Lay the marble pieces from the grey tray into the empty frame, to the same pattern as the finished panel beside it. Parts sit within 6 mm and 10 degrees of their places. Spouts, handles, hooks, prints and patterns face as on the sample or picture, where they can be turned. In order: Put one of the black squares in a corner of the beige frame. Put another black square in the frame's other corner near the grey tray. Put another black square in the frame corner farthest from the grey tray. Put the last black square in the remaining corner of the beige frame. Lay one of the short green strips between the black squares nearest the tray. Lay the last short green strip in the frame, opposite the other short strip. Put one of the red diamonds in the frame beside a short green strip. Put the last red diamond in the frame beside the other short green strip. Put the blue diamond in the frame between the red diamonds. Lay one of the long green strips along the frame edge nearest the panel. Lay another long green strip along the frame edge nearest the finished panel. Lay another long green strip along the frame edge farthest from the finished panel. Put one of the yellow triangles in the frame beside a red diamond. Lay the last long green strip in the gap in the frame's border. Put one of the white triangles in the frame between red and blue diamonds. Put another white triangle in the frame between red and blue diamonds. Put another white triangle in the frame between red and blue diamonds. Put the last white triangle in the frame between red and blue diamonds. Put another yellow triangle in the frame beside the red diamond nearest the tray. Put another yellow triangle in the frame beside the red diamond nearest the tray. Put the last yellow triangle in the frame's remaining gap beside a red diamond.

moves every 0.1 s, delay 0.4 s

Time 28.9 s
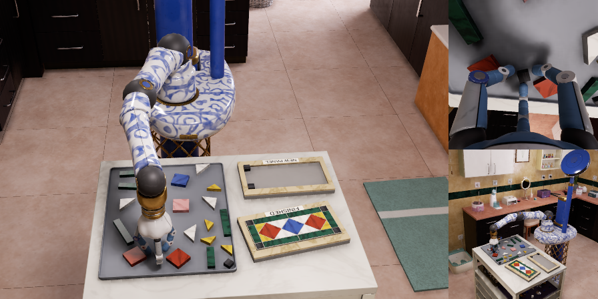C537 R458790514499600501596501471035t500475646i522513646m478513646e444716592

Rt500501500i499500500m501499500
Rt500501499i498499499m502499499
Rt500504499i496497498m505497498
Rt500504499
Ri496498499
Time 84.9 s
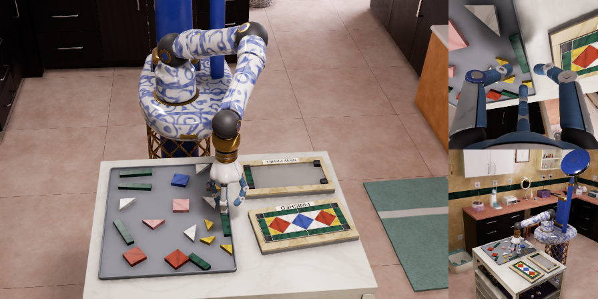C537 R503772540502599485573489433042t500471647i525515647m475515647e522689625

R483513456495521494500e462527472
R489513470496514495500e471522481
R493512481497508497500
R497507491498504498500
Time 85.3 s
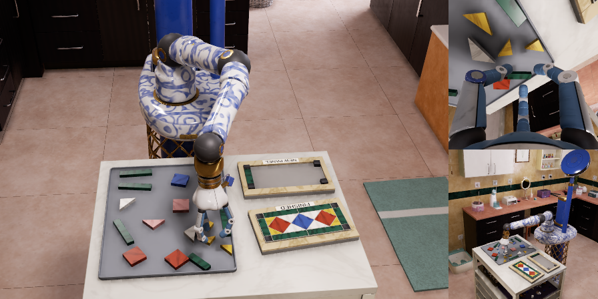C537 R494774517503598480543480412042t500471647i525515647m475515647e508702607

R500504497
hold
hold
hold
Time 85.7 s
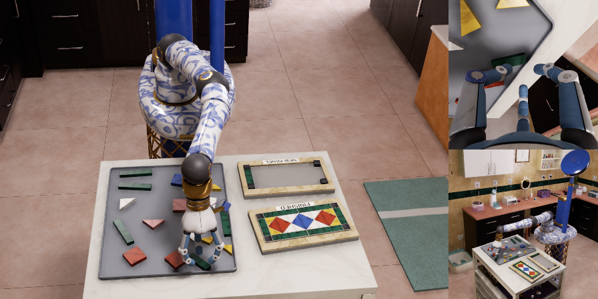C537 R487779501503597475516474405042t500471647i525515647m475515647e494712597

hold
hold
R499504500
R499508500
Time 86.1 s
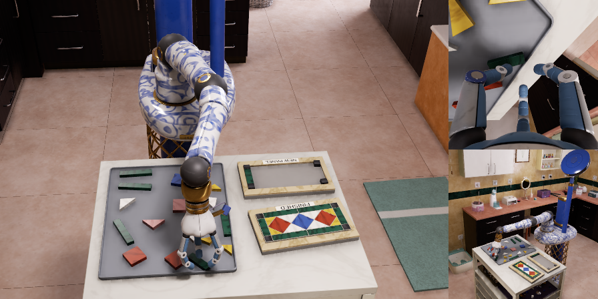C537 R487781500504596473514473405042t500471647i525515647m475515647e494713597

R500508500
R501505501
R503502505
R505501510
R508500517
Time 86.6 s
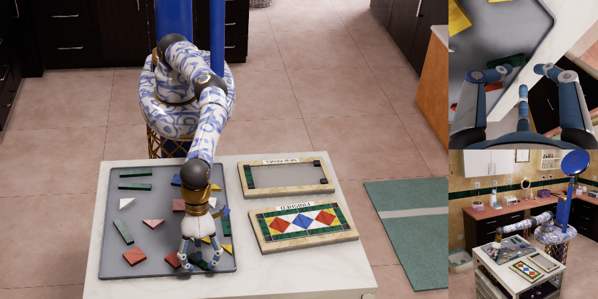C537 R487783499504596473514473405042t500471647i525515647m475515647e494714597

R510500522
R509500520500500501500t500498501
R506501514
R503500507
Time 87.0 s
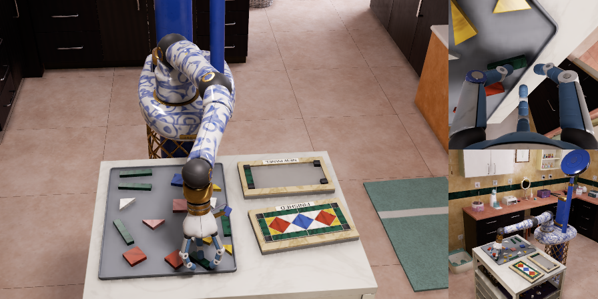C537 R488783502504596473514473405041t500472646i525515647m475515647e497713598

Rt500497501
hold
R500501500
R500500500t500497501
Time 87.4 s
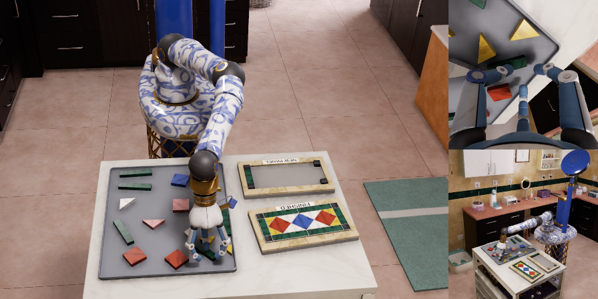C537 R492783509503596473514472405041t500472646i525515647m475515647e506707604

R500496500e502501501
R500491500500501499500
R500492501502508498500t500500499
R499497503506517497500t500501499
R499501504510530495500
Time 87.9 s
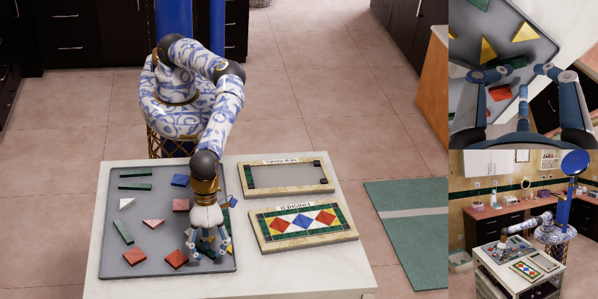C537 R492783510503596473514473405042t500471647i525515647m475515647e507707605

R499502505513539495500t500501500
R498502506514542496500
R498504506512539497500
R498503504509529499500
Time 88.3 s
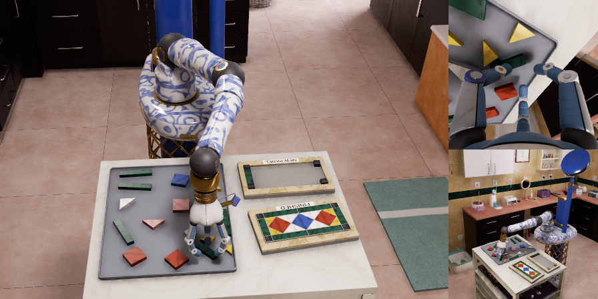C537 R492781511502598478496478402043t500470646i525515647m475515647e506707604

R499502502506518500500
R500502501503508500500
R501502501
hold
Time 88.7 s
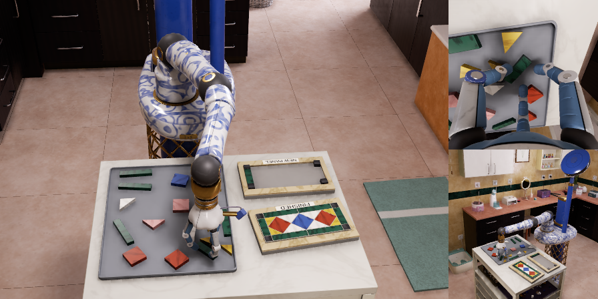C537 R491782513500600494447495415042t500471647i525515647m475515647e497713598

hold
hold
hold
hold
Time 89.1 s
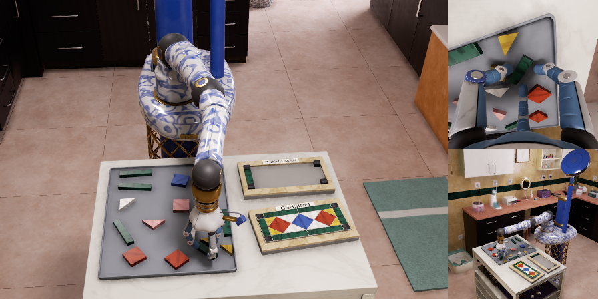C537 R491783514499600500434499425042t500471647i525515647m475515647e492716596

R498506500500501500500
R497512500
R498512500
R500508500
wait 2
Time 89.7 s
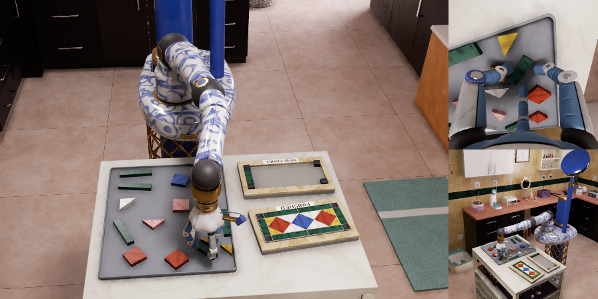C537 R491784514499600499434499425042t500471647i525515647m475515647e492716596

hold
Rt500505500i495497500m505497500
Rt500510500
Rt500505500m505497500
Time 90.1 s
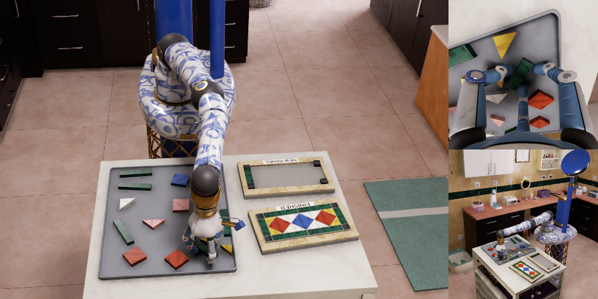C537 R491788514499600500433499425042t500471647i525515647m475515647e491718596

Rt500505500i495497500m505497500
Rt500502499i497498499m503498499
Rt500504498i495497497m505497497
Rt500504498
Rt500506498i496497498m504497498
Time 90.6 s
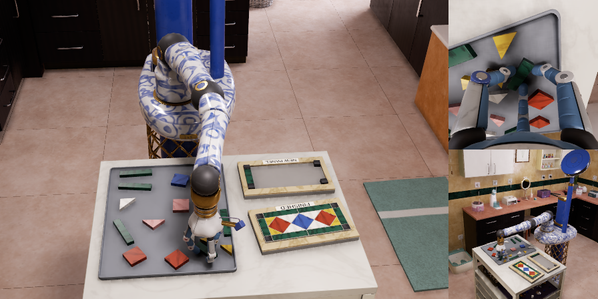C537 R491788514499600499433499425032t500478647i521512647m479512647e491718596

Rm503497499
Ri497497499m503497499
hold
R499498500e502502502
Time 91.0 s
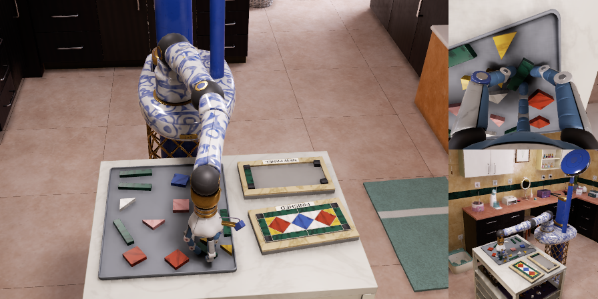C537 R491788514499600499433499425026t500478646i517511645m483511646e491718596

R499495500500501500500
R502491501
R504487503500501499500
R509486508500502500500
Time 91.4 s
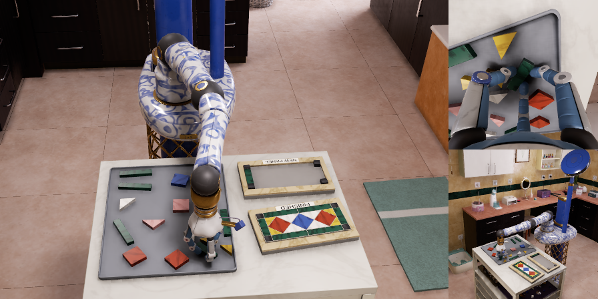C537 R491788514499600499433499425026t500478646i517511645m483511646e491718596

R516487514500504500500
R523489522500506500500
R530492529500507500500
R538495536500509501500e547488532
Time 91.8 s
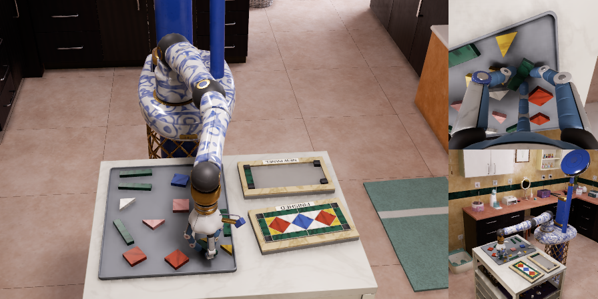C537 R491785515500600499432499426025t500478646i517511645m483511646e493717596

R544498541501510501500e546490538
R547500544501511501500e543491541
R548500544501511500500e538492544
R548499544501511500500e533494543
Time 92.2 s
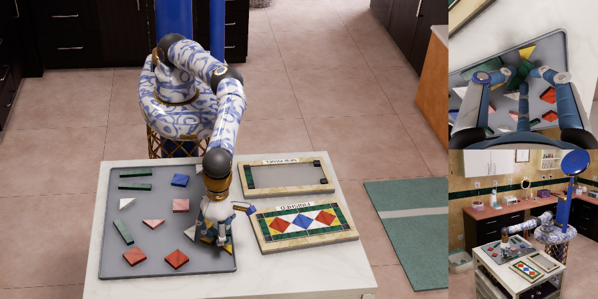C537 R498780521500600499428499431025t500478646i517511645m483511646e507709605

R547499544501511500500e529496543
R547499544500512500500
R547500544500512500500
R547500544501511500500
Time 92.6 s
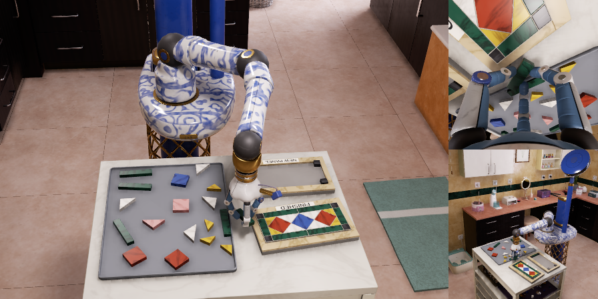C537 R517780539500600499418499442025t500478646i517511645m483511646e526705622

R547500544501511500500e515501539
R548500544501511500500e513504539
R547500545501511500500e511505537
R544500542501511500500
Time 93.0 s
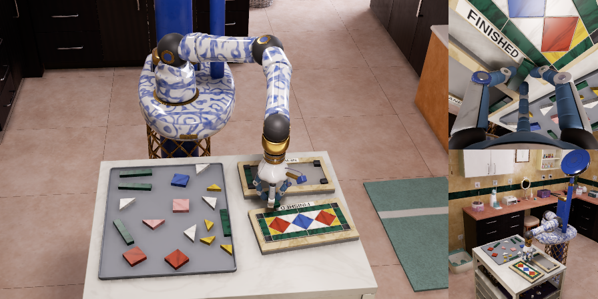C537 R540780560500600498409500459025t500478646i517511645m483511646e537703641

R540501538500510500500
R534502531500508500500
R527502525500506500500
R519502517500504499500
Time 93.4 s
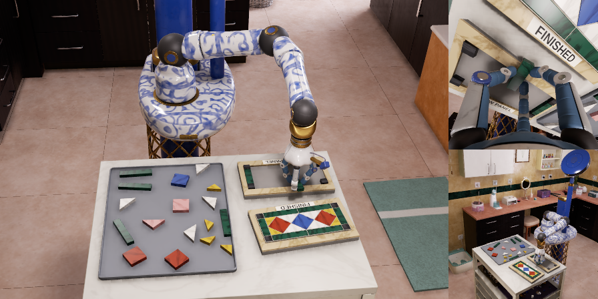C537 R558780576500600499404500473025t500478646i517511645m483511646e543704658

R511501510500503499500
R505501505
hold
hold
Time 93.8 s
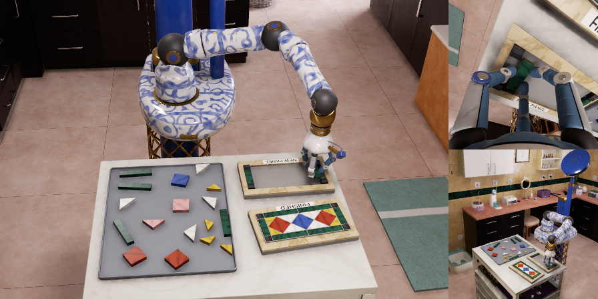C537 R575781592500600499401499487025t500478646i517511645m483511646e544705668

R500499499
Re501503499
hold
hold
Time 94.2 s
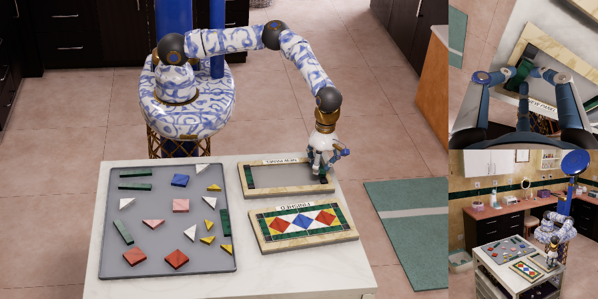C537 R578781595500600499401500489025t500478646i517511645m483511646e545705669

hold
R500501501501500499500
R500503501
R500505501500500499500
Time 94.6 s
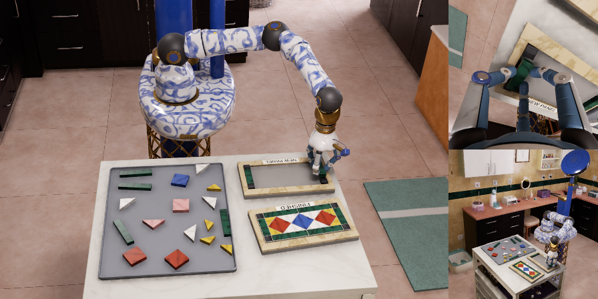C537 R578781595500600499401500489025t500478646i517511645m483511646e545706669

R499506500
hold
hold
hold
Rt500504499i498498499m502498499
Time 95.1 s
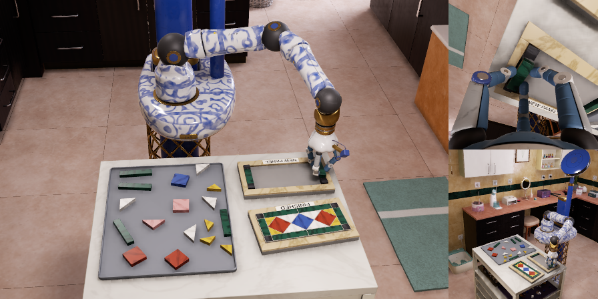C537 R579782596501600500401501489025t500478646i517511645m483511646e545706669

Rt500501500i499499500m501499500
Rt500499500i501500500m499500500
Rt500499500i501501500m499501500
R500500500t500498500i502501500m498501500
Ri503501500m497501500
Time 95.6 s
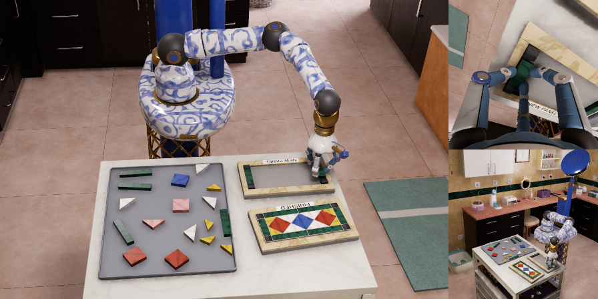C537 R578783596502600499401502489025t500478647i517511645m483511646e545707669

Rt500498499
Ri502500500m497501500
Rt500499500i502500501
R502499500i502500501m498500501
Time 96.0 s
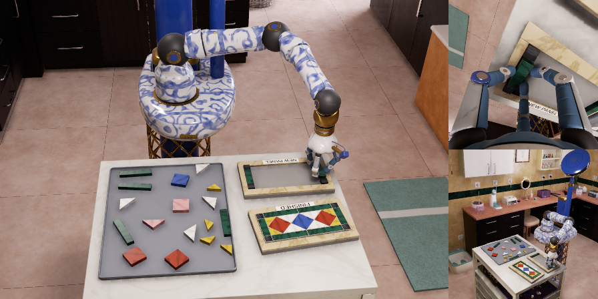C537 R578783596502600499401502489028t500476647i518512646m482512646e545707669

R504500501
R503500501
hold
hold
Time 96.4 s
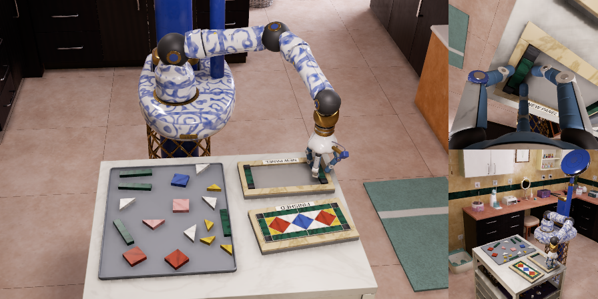C537 R578783596502600499401502489033t500475646i520513646m479513646e545707669

hold
hold
R500493500t500495500i505503500m495502500
R499487499500499500500t500489500i510506500m491505500
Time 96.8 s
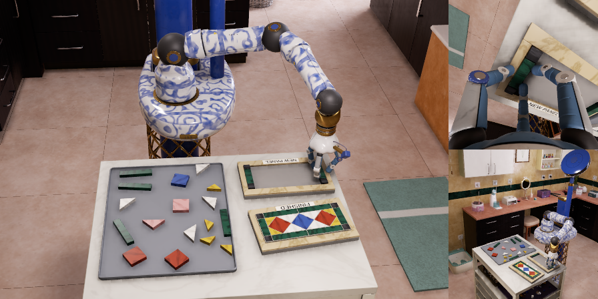C537 R579783596502600499401501489035t500474647i522513647m478513647e545707669

R493484493500497500500t500485500i514508500m486508500
R485486486499494500500e498493495
R473487476498489500500e497492491
R463488468497485500500e496490486
R455489460496483501500e495491479
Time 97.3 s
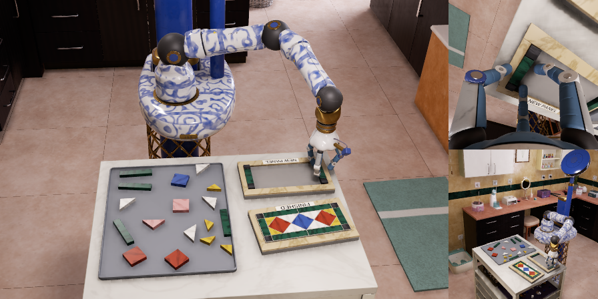C537 R579780595502600499401502488048t500467647i527516647m473516647e545705669

R452490456496481501500e493490474
R450492455496480501500e491491470
R449494455496479502500e490493468
R449496455496479502500e488495466
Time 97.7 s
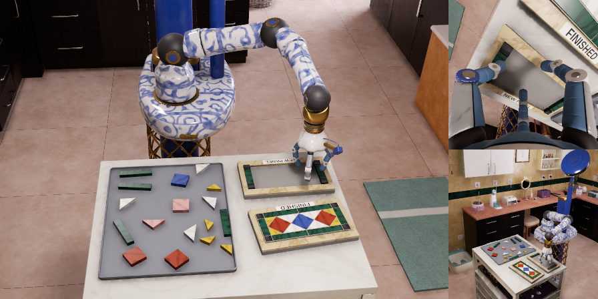C537 R567775584502600496404501471067t500459647i536521647m464521647e543701665

R450497455496480502500e486496465
R449498455495480503500e484497463
R449498455495480503500e481498463
R450499455496480503500e478501461
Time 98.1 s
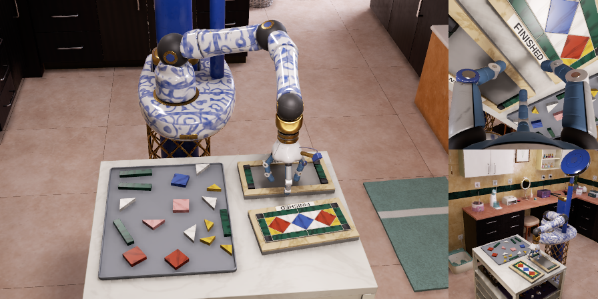C537 R548772567502600492415498448068t500459647i536521647m464521647e540698653

R450500455496479503500e475502460
R450501455495479503500e472503461
R450503456495480503500e470506463
R450504455495480504500
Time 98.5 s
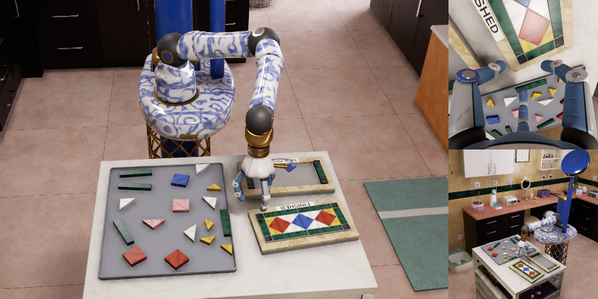C537 R524771546502599486437490423068t500459647i536521647m464521647e533696637

R449505455495480504500
R449507455495480504500
R451508456495481504500
R457509461496483504500e456521471
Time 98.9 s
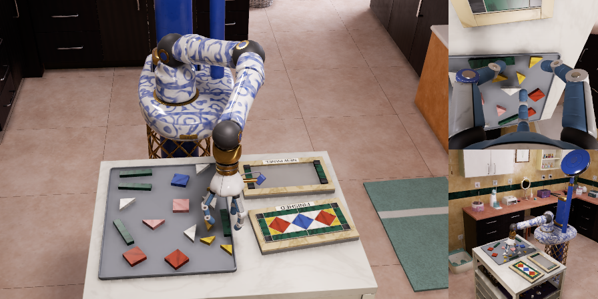C537 R502772526502598481463483409068t500459647i536521647m464521647e521698619

R465510468496486503500
R476511478497490502500
R486510487498494501500
R494507494
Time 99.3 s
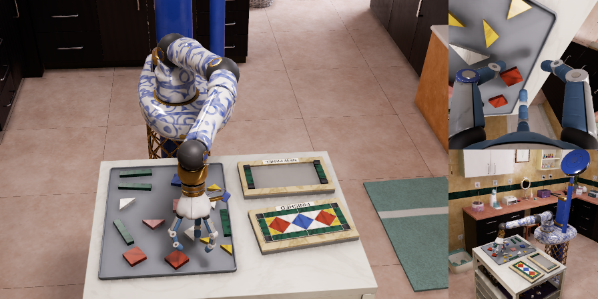C537 R484774509501597476488477403068t500459647i536521647m464521647e502703603

R498504498
R500502500499500500500
hold
hold
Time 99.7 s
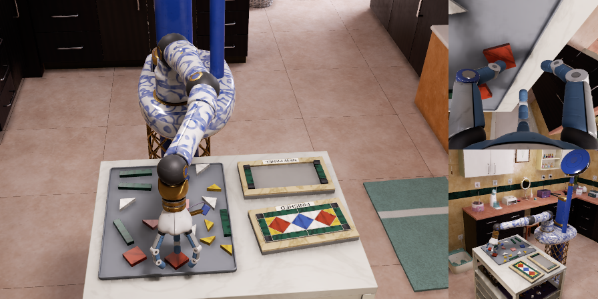C537 R472779499501596474505474404068t500459647i536521647m464521647e488711595

hold
hold
R501504500
R500508501
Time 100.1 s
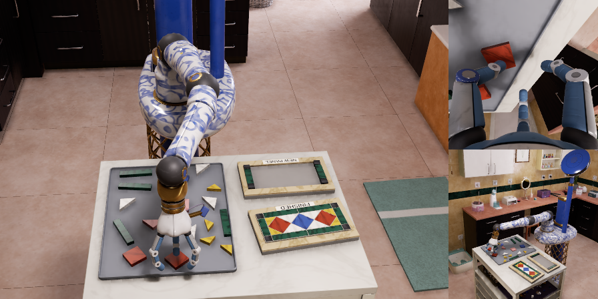C537 R471780499501596473505473404068t500459647i536521647m464521647e488711595

R500508501
R500505501
R500502505500500501500
R500501511t500499500
R500501514
R501500514t500497500
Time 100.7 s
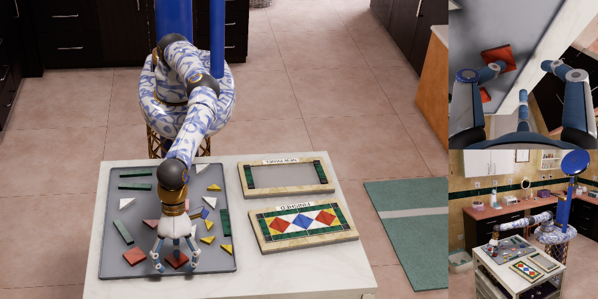C537 R472782499502596473505473404068t500459647i536521647m464521647e488712595

R500500508t500496501
R500501503
hold
hold
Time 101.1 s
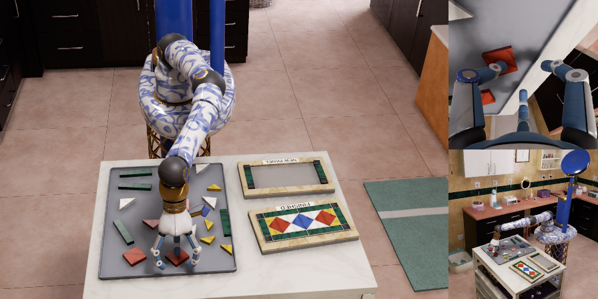C537 R472783503501596473506473404066t500461646i536521647m464521647e493709597

R500496500t500496500
R500491501501500500500
R500491506504501500500t500499500
R499496511508503500500t500501500e496504497
R499502517514505500500t500502500e490511494
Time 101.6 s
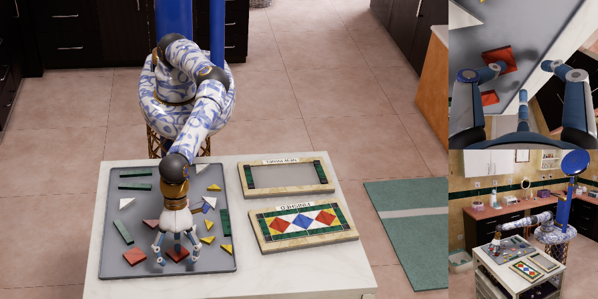C537 R472783505501596473506473404067t500460647i536521647m464521647e495708598

R499506521517505500500
R498507518514504500500
R499506512510503500500
R499505506
